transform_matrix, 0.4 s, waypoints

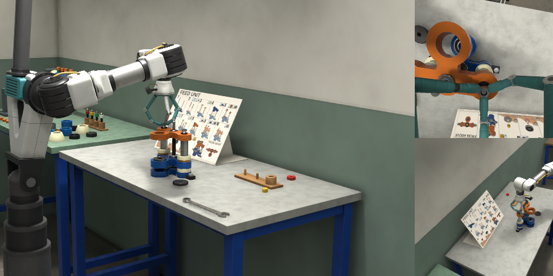R 602 60 156, 0 0 -100, 34 94 0, 14, tips 0 -13 165, 11 7 166, -12 7 166. Base. Camera -711 -2015 644, 58 79 -21, 81 -59 1
matrix: -0.940 0.341 0.004 0.602 0.341 0.940 0.000 0.060 -0.004 0.001 -1.000 0.156; gripper: 0.014; thumb: 0.000 -0.013 0.165; index: 0.011 0.007 0.166; middle: -0.012 0.007 0.166
base: 0.000 0.000 0.000

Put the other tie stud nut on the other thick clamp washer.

matrix: -0.591 0.806 0.001 0.602 0.806 0.591 -0.008 0.060 -0.007 -0.004 -1.000 0.157; gripper: 0.011; thumb: 0.000 -0.013 0.166; index: 0.010 0.006 0.165; middle: -0.009 0.006 0.166
